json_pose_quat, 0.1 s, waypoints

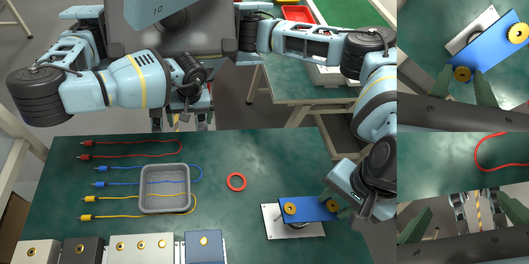R 305 33 47, 0 1 -100, 0 -100 -1, 110. L 627 322 134, 1 0 -100, -83 -56 0, 37. Base. Camera 740 -3 644, -55 8 -83, 11 99 2
{"right": {"position": [0.305, 0.033, 0.047], "rotation": [0.004, -1.000, 0.001, 0.002], "gripper": 0.110}, "left": {"position": [0.627, 0.322, 0.134], "rotation": [0.001, 0.884, -0.467, 0.003], "gripper": 0.037}, "base": [0.000, 0.000, 0.000]}

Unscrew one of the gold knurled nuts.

{"right": {"rotation": [0.000, -1.000, 0.001, 0.000]}, "left": {"rotation": [0.004, 0.888, -0.460, 0.004], "gripper": 0.041}}
